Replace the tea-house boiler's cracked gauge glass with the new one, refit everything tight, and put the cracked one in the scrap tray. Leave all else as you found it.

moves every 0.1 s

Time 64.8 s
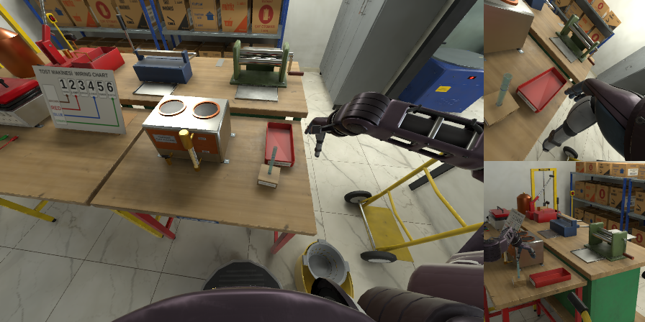C551 R554592344500600500499500600081t513490603i518589604m503590605r489590602l476588586e606547276

R499499499
R499497499
R499490500e501491499
R499481500e500481500
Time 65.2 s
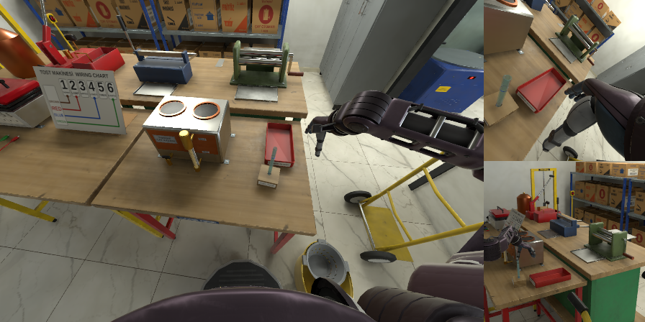C551 R554591344500600500499500600081t513490603i518589604m503590605r489590602l476588586e606549276

R498475500e500475500
R498474499e501475499
R499476499e501476499
R499481499e501479498
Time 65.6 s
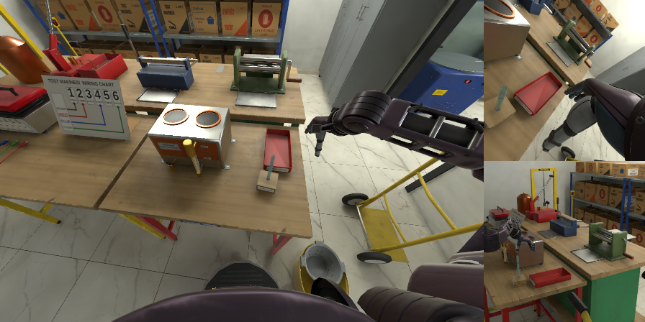C551 R554591344500600500499500600081t513490603i518589604m503590605r489590602l476588586e606548276

R499491499e501490499
hold
hold
hold
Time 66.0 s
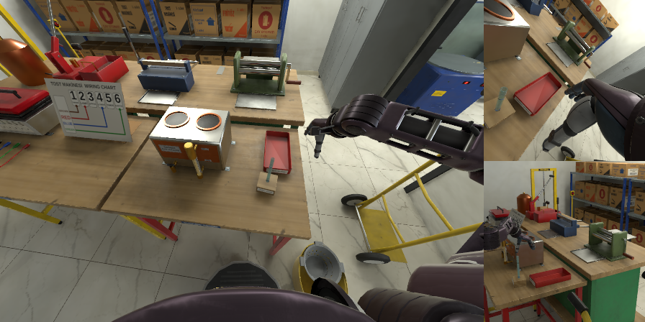C551 R554593344500600500499500600081t513490603i518589604m503590605r489590602l476588586e606548276

hold
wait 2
Rr500495501l500499500
Ri501500500m501500500r500472498l501485506
Ri502500500m502500500r501448478l504459500
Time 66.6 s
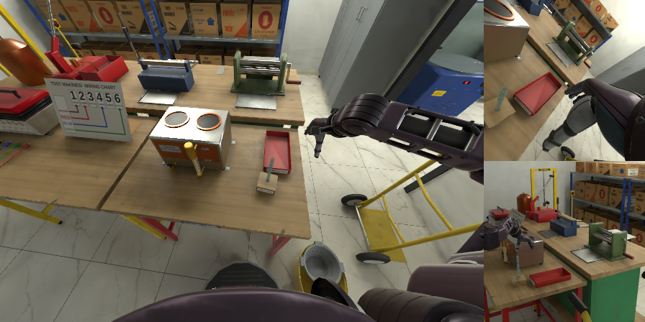C551 R554593344500600500499500600081t513490603i518589604m504590605r490572603l477579590e606548276

Rr502453460l506447479
Rr501473458l504462462
Rr501493476l501485465
Rr500499493l500500483
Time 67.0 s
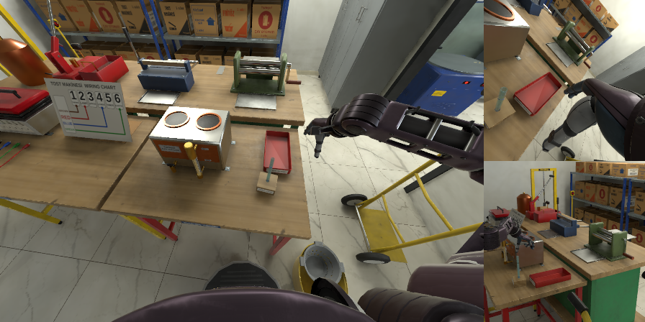C551 R554593344500600500499500600081t513489603i520589604m505590605r491533559l481532554e606548276

Rr500500496l501501494
Rl501500497 B501503501
Rl500500498 B506513504
Rl500500499 B513528508
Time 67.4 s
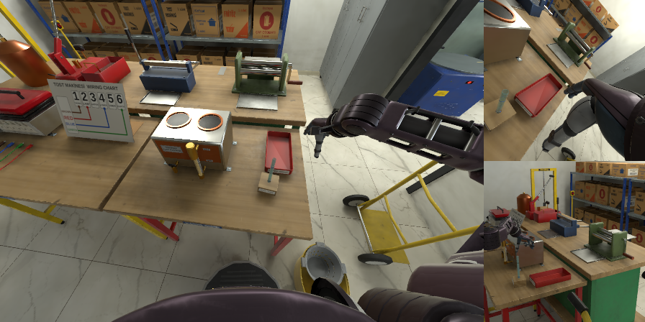C551 R553593344499600500499500600081t513489603i520589604m505590605r491534556l482533550e605548277

Rr500500499 B519541511
B522547513
B521547514
B518540512
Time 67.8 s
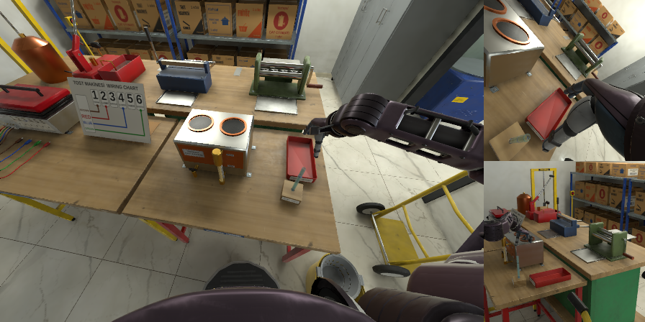C551 R554592344500600500499500600081t513489603i520589604m505590605r491533556l482533550e610548274

B513528508
B506513503
hold
hold
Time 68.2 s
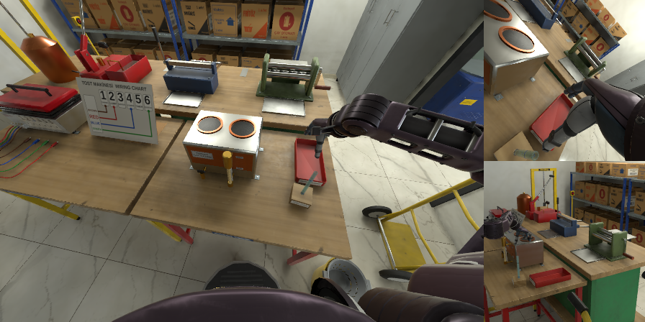C551 R554592344500600500499500600081t513489603i520589604m505590605r491533556l482533550e606548276

hold
hold
hold
hold
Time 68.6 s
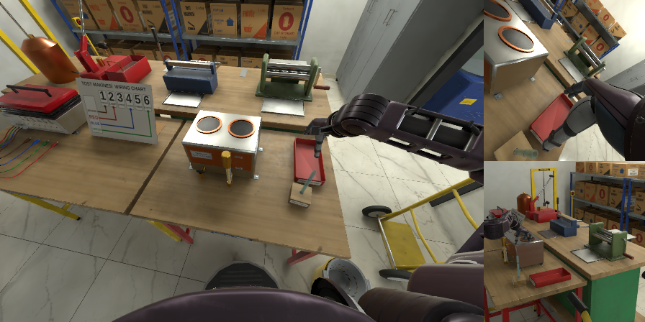C551 R554592344500600500499500600081t513489603i520589604m505590605r491533556l482533550e606548276

hold
hold
hold
hold
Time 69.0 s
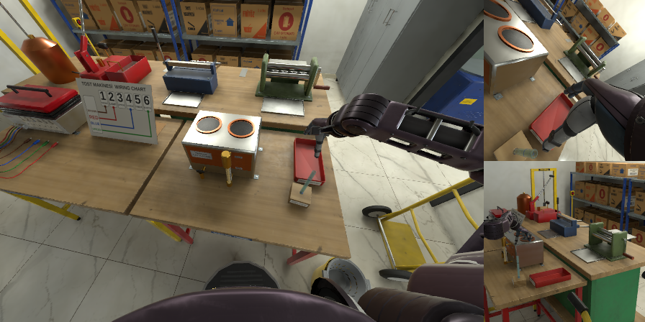C551 R554593344500600500499500600081t513489603i520589604m505590605r491533556l482533550e606548276

hold
hold
hold
R498499499
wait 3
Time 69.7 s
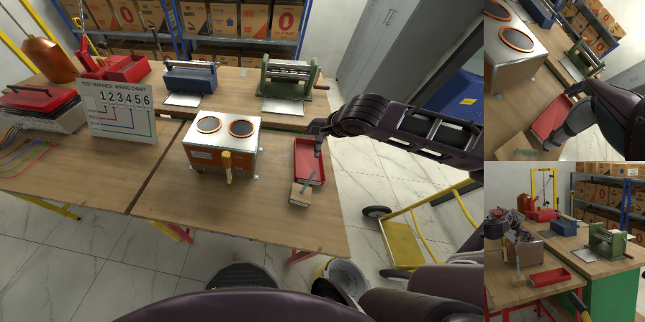C551 R554592344500600500499500600081t513489603i520589604m505590605r491533556l482533550e606548276

R490499499500502500500t500511501i500485501m500488500
R480500499500505500500t500512501
R464500499500510500500t500513501i500487500m500488500e482489529
R451500499500513500500t500512500i500492500m500488500e468478542
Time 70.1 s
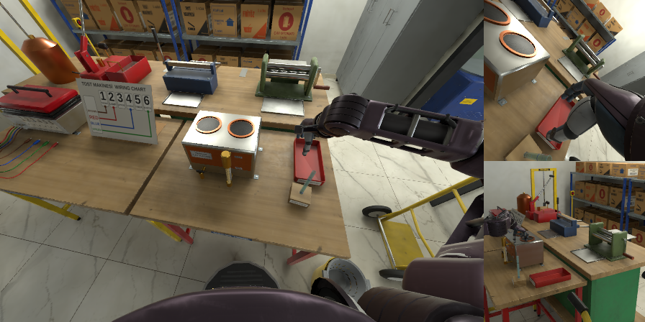C551 R544593344499600500508500600060t513502605i520573605m505577605r491533556l482533550e602547283

R442499498500516499500t500505500i500495500m500495500e454468550
R438500498500517500500t500505500i500496500m500495500e441458549
R438500498500517500500t500505500e430451543
R439499498500517500500t501519497i500492499m500491498r500501498l500500499e421453534
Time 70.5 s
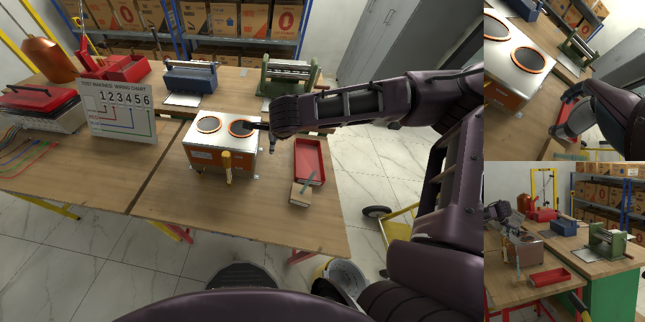C551 R520593343500600500531500595047t513510605i520568605m505570605r491534556l482533550e580531302

R439499497500518500500t500507500i500496500m500496500r500500499l501500500e417462526
R438499497500517500500t500497500i500501500m500499500r500500501e415470517
R440500497500516500500m500503501r500500501l500500501e417476507
R443502497500515500500e421483500
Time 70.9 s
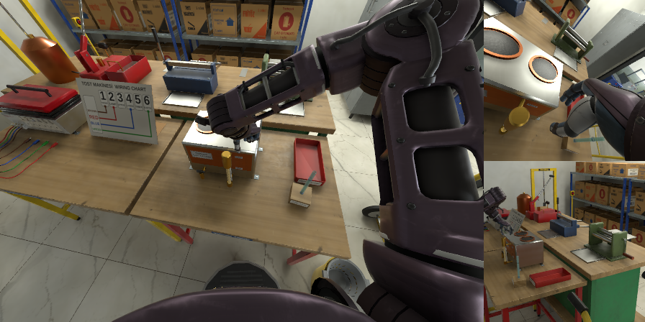C551 R496593343500600500553500585044t513512604i520567605m505568605r491534556l482533550e546518310

R454506497500512500500e441499500
R467510498501508500500
R482511499
R492509499
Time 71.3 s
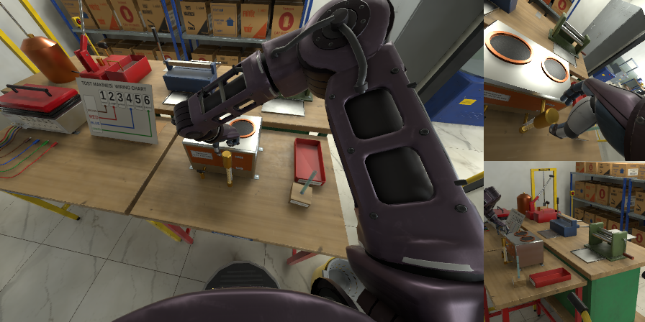C551 R485597343500600500561500579045t513510604i520568605m505568605r491534555l482533550e528519310

R497505499
hold
hold
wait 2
R501501499
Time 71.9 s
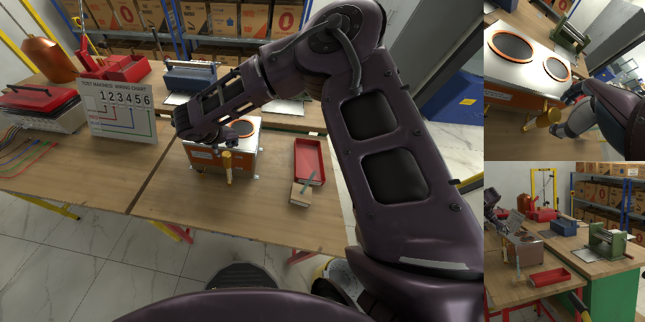C551 R484598343500600500561500580045t513510604i520568605m505568605r491534555l482533550e527520311

R501504499500501500500
R502509499
R502513500499501500500
R502516500e502515506
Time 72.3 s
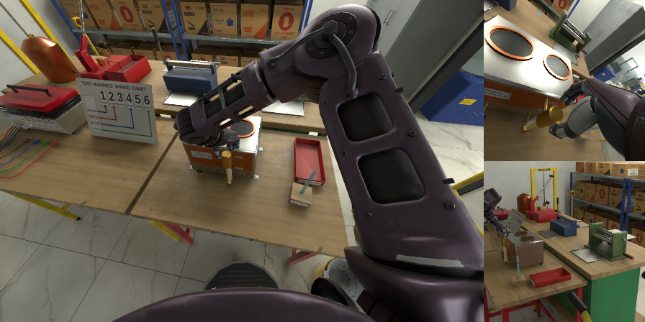C551 R485601343500600500561500579045t513510604i520568605m505568605r491534555l482533550e527522312

R501517499t500507500i500494500m500494500e502515506
R500513499t500513500i500488500m500488500e500511504
R499508499t500513500i500488500m500488500
Rt500504499i500498499m500498499
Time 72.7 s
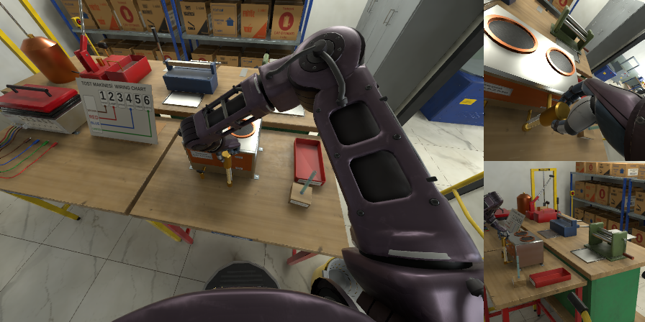C551 R485606343500600499562501579030t513517605i520560605m505561606r491534555l482533550e527527313

Rt502515496i499496499m500496498r500500498l501500498
Rt504529489i498488496m500489495
Rt505536484i498482495m499484493r500500497
Ri498482494l501500498
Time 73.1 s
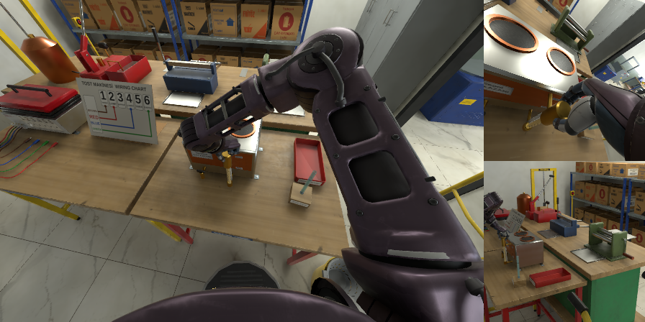C551 R485606343500600499561501579025t512521604i519559605m505558604r492534554l482533549e527527314

Rt505537483i498479493m499482492r500500498
Rr500500498l500500498
R500500500500495500500r500500498l500500498
R500500499500486500500t506537482m500483493r500500498e506492498
R500499499500476500500
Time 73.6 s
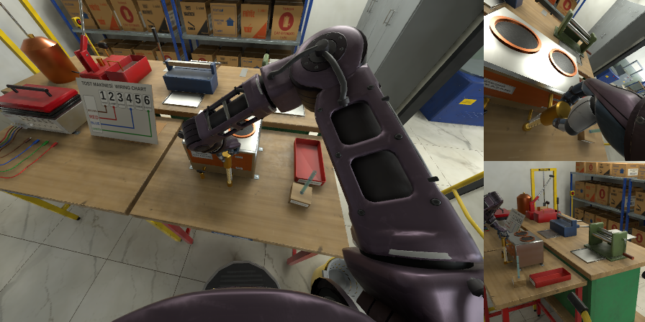C551 R485606343500600499555501584024t513521604i519558605m504557604r492534551l482533546e529526314

R500499499500468500500r500500498l500500498
R499500500500461500500e533499502
R498500500500455500500t498537482m501486493r500501498l500501498e547514505
R498500500500448500500e555520503
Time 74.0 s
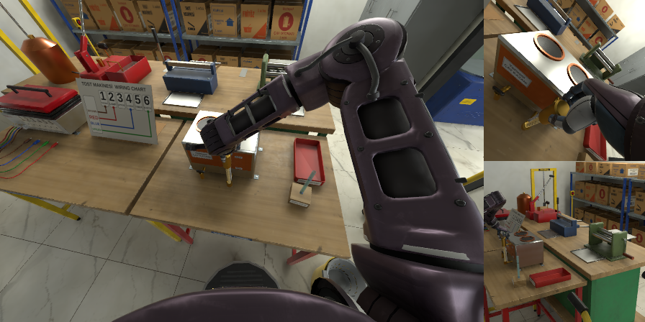C551 R486607343501600499507501600023t522522604i518560605m504554604r492534549l482533544e541526314

R497500500500442500500t492536482i499477492m501487494
R497499500501452500500
R499500499501473501500
Rt500535483i499479492m500483492r500501499l500501499
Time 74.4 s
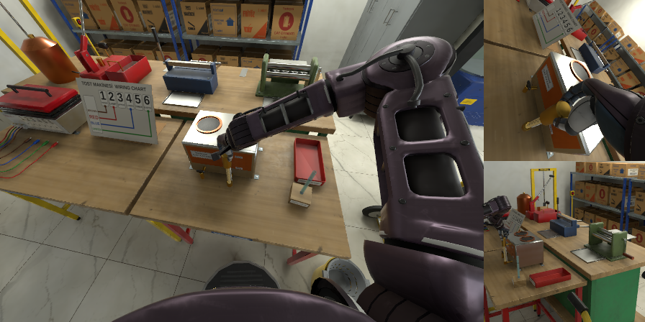C551 R485606343501600500449500586024t512522604i519559605m505558605r492534548l482534543e556529313

R500500500t502534484i499480493
Rt503533485
R500500500499498500500t504529488i497485495m498485494r499501500
R500500500499485499500t504525491i497487496m498487495e503492497
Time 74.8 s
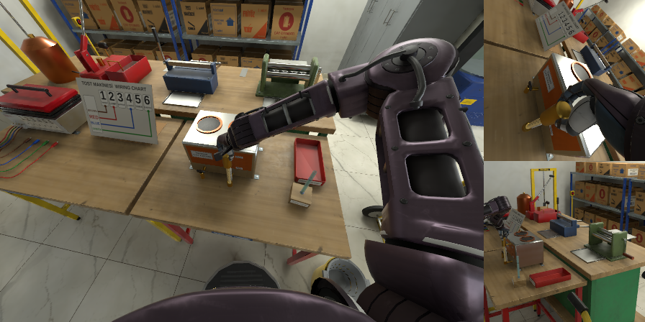C551 R485606343500600500446500584024t508522603i522558605m506559605r492535547l482535542e557529313

R500500499499470499500t505521493i497489497m499489496
R500501498499461499500t504518495i497491498m500490497
R500500499500466500500t503516496m500490497
R499499501501474501500t503514497m499490497e500499500
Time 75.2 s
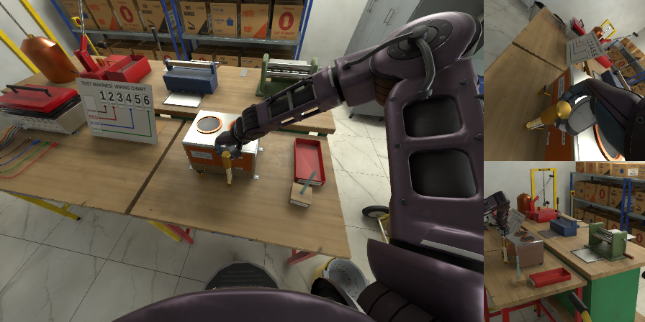C551 R485606343501600500415501552025t511521604i520560605m506559605r491536547l482535542e554522310

R499500500500479501500m499491497
R500500500499479501500i499491498m500493498e529545506
R501500500500478500500i500492498m500494498e523547505
R500500499501479500500t501513497i500493498m500495498e517543503
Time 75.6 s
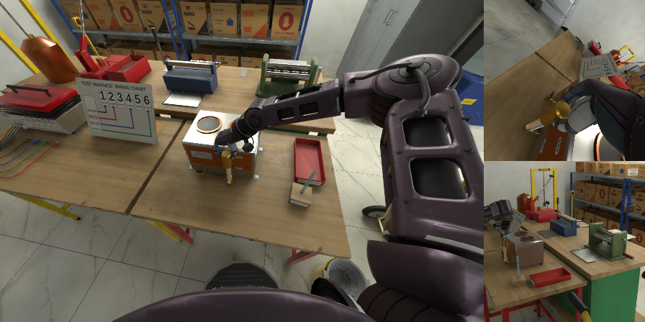C551 R485606343500600500403500525026t513521604i520559605m505558605r491536547l482535542e562536312

R500500499t499505499i499496499m500498499
R500500499500499500500t499499500i499500500m499500500
R499500499499513498500t499496500i499502500m500502500e494481499
R499500499499524497500t499494500i500504500m500504500
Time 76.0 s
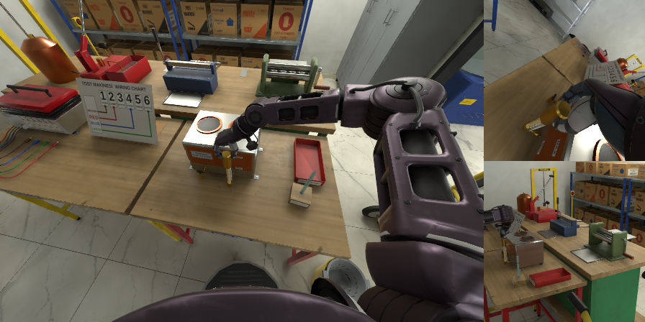C551 R485606343500600499402501522029t512519604i520561605m504560605r491536547l482535542e564540313

R499500499499531496500t500492500i500506500m500506500r500500501l500499503
R498500497498534496500t501495500i500505500m500506500r500498505e478467497
R497499498497540495500i500502500m500503500r500499504l501498505e487495502
R497499500497546495500i500499500l500499502
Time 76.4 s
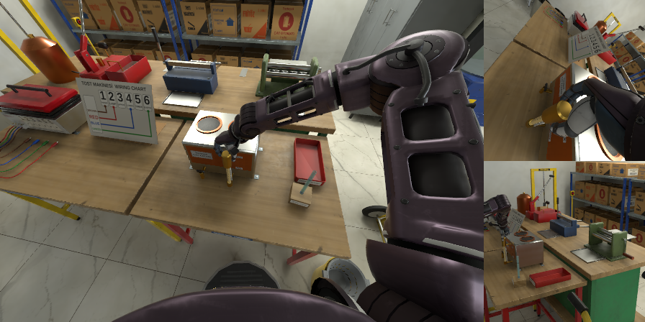C551 R485607343505600496418506557041t512513604i520567605m505566605r491535550l481534545e557528312

R498499502496554496500r501499503l500500501
R498499501494558497500l500500501
R498500501493561498500r500499503
R499500500493562499500r500500502l501499503
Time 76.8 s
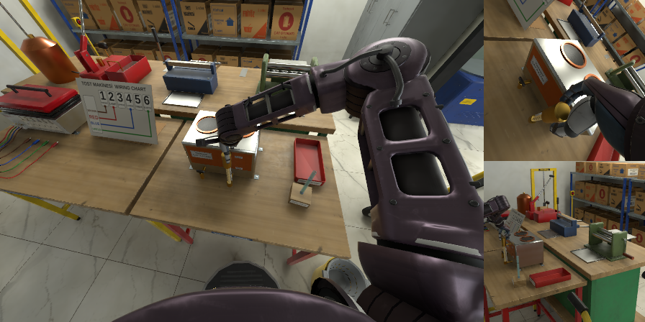C551 R485606344501599484490517598041t513512604i520565605m505566605r492533554l482533547e547530315

R501500499493563500500e467500502
R502500498493562502500t500501500i500499500m501499500e466491498
R501500498494561504500t500512500i500489500m501488500e469488496
R501499498495562505500t500505500i500498500m500498500e473490496
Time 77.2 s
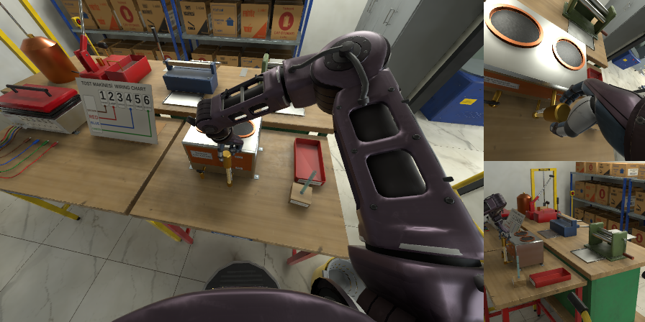C551 R485606343482597481567526570036t513515605i520563606m506563605r492534555l482532550e535528314

R501499498496547504500t500504500i500495500m500496500
R500499498498523502500t501502499i500498499m500497499
Rt501508499i500494499m500493499r500500499l500501499
Rt502514497i499492498m499491497r500500497l500500498
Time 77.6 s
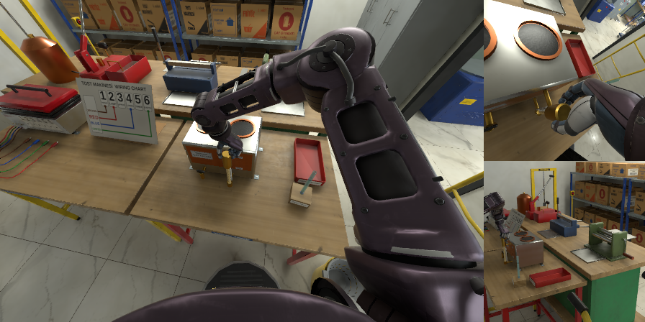C551 R485606343471595488589531535030t512517604i520559605m506560605r492534555l482533549e531527314

Rt502517496i499492498m499491497l501500498
Rl501500498
Rr500500498l501501498
Rr500500498l500500498
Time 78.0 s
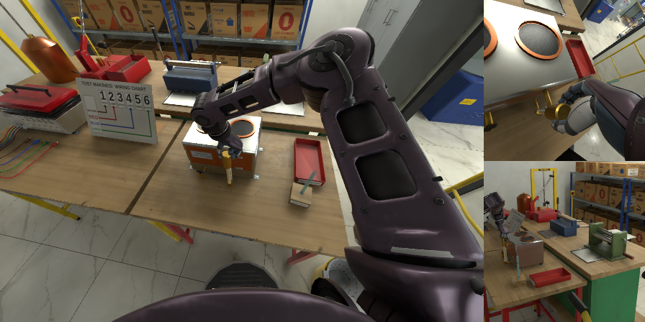C551 R485606343472595488588531535028t513518604i520558605m505560605r492534552l483533547e531527314

R500499498r500500498l500500498
hold
Rr500500498l500500498
hold
hold
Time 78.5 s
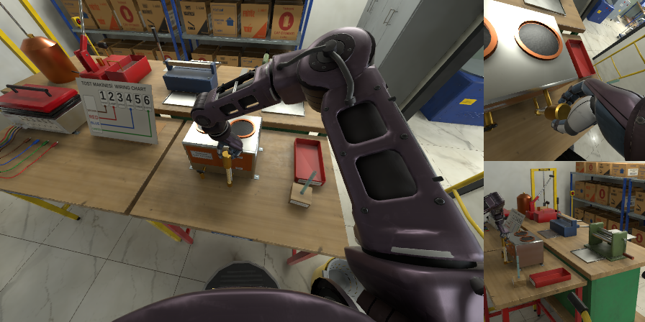C551 R485606343472595488588531535028t513518604i520558605m505560605r492533549l482533544e531527314

R499499499500476500500t500515496r500501499l500501499e505495499
R498499500500451500500
R497499501500438500500
R497499500500436500500
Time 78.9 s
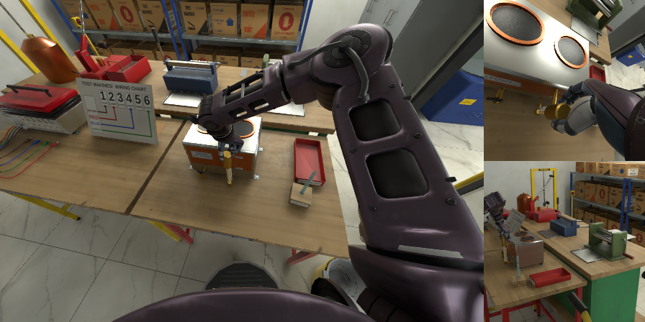C551 R485607343485595473550530581028t514518604i520558605m505560605r492534548l482534543e535526314

R496499499500435501500r499501499l500501500e533516504
R496499499500435501500e534524505
R497499498500436500500e529521503
R497499498500436500500
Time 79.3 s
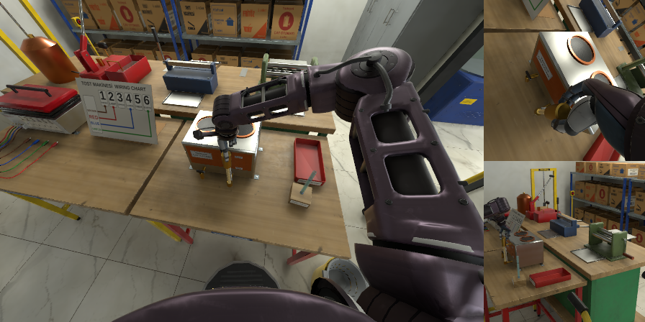C551 R485606343512595472468531590028t514519604i520559605m505560605r491535548l482535543e547533315

R497499497500435500500
R498499497499436501500t498514497r500501499
R499499497499436500500e507520502
R499499497500436500500
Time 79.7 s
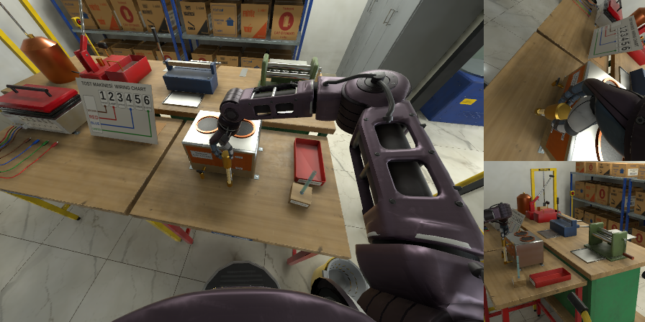C551 R484606343529595490410531531028t513519604i520559605m505560605r491536547l482535543e552540316

R500499496500436500500
R501499496500436500500e489513503
R501499497500436499500e481504503
R501500497500436499500e474494503
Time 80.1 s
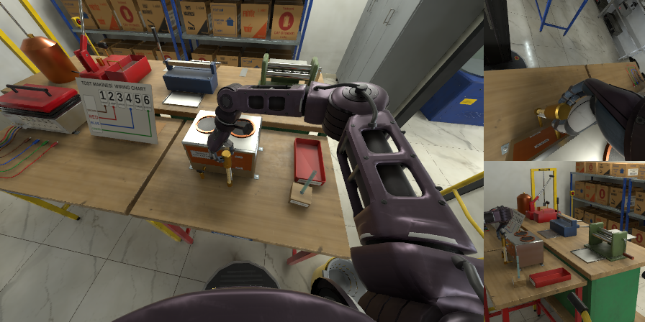C551 R485606342527595514414530459028t513519604i520559605m505560605r491536547l482535543e549545317

R501500497500436499500e470483501
R502499498500436499500e468478499
R502499499501436499500e470479497
R502499500501440499500t499511497i499494499m501493498e473484497
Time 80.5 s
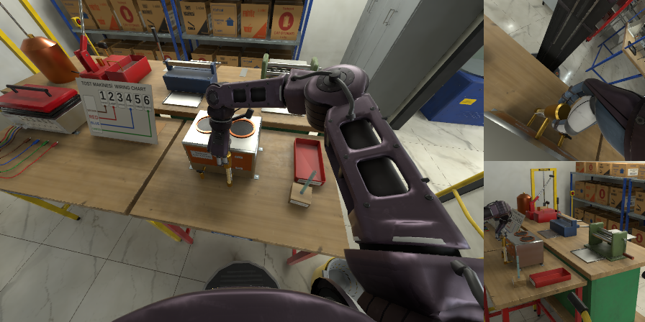C551 R485606342502595530488531406028t512518604i520558605m505560605r491536547l482535543e537539317

R501499500500464499500t500504500i500498500m500498500
R499499499500492499500t500499500i500501500m500501500
R498500499501525499500t500497500i500503500m499503500e504495499
R497500500501549499500t499495500i500505500m500505500
